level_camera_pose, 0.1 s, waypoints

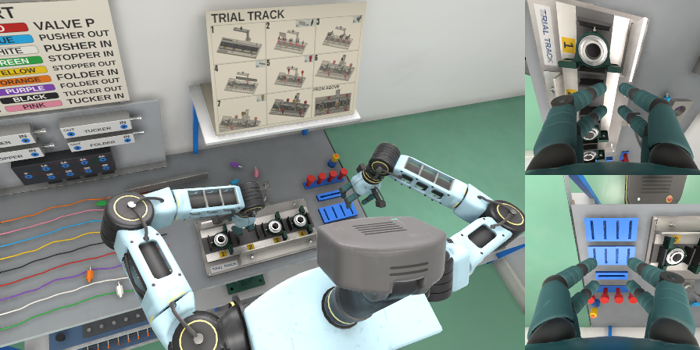R 442 959 539, 1 100 0, -95 0 -31, 39, tips 18 -28 131, 19 27 131, -19 28 131, -19 -28 131. L 81 1019 464, -5 99 16, -43 -16 89, 15, tips 19 16 131, 19 -16 131, -19 -16 131, -19 16 131. Base. Camera 1107, 13 84 52, 99 -15 0
R611740385501600500405500469039t500500500i500500500m500500500r500500500 L520755366495599516457484589015t500500500i500500500m500500500r500500500 B500500500

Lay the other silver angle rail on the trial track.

R611740385501600500405501469039 L498755378496597523424481563015
